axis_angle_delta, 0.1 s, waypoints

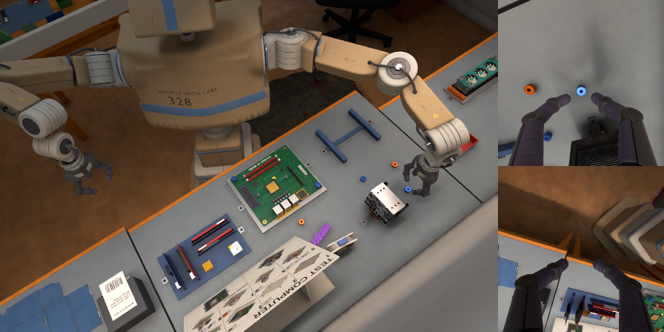R 309 -329 993, 0 0 -100, -71 70 0, 38, tips 0 -28 146, 0 27 147. L 345 645 847, 0 0 -100, 97 24 0, 31, tips 0 24 146, 0 -24 146. Base. Camera 762 171 1866, -47 -4 -88, 6 99 -8

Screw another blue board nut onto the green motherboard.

right position: 0.0 -0.1 0.0; rotation: 0.28 -0.33 0.90 0.5; gripper: 3.8; thumb: 0.0 0.0 0.0; index: 0.0 0.0 0.0
left position: 0.2 -0.1 0.0; rotation: 0.34 -0.23 -0.91 0.9; gripper: 3.1; thumb: 0.0 0.0 0.0; index: 0.0 0.0 0.0
base: 0.0 0.0 0.0
